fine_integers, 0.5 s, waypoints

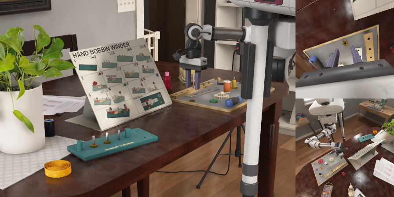R 632 110 75, 0 0 -100, 91 42 0, 36. Base. Camera -1139 999 583, 90 -35 -27, -37 -93 -1
63243,10985,7495,-16953,-26390,-13,3587,0,0,0

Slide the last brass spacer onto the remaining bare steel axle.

63290,11080,1819,-16998,-26481,-63,3587,-28,6,1
